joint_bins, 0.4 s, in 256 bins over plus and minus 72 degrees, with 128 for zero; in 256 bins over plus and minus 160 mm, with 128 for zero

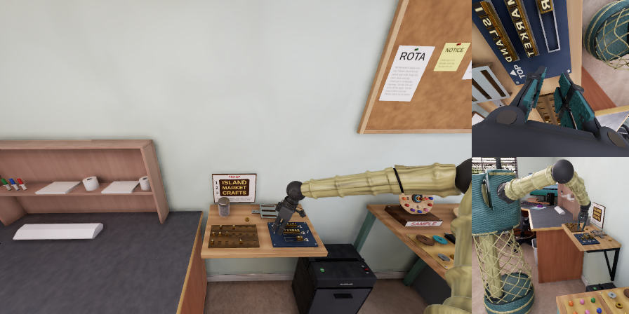R joints 132 63 27 115 -72 -50 -12, 638 -386 79, 5 24 -97, -71 69 13, 27. Torso joints 716. Base. Camera 140 -30 729, 88 -24 -41, -26 -96 0

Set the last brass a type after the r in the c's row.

125 99 125 125 131 135 202 61 127 128 128 128
